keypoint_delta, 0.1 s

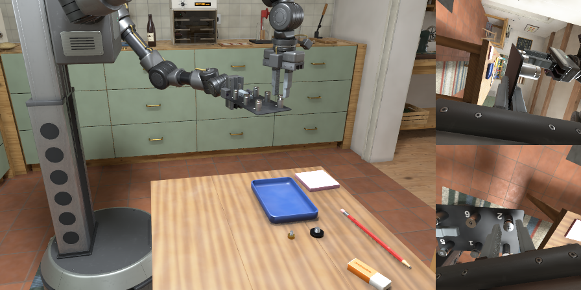R 185 243 987, 0 100 1, 68 1 -73, 28. L 100 289 1081, 44 1 -90, 0 -100 -1, 3. Camera 396, 0 38 92, 100 0 0

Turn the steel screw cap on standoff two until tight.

R499500500489500483512500518 L499500500501501501501492500
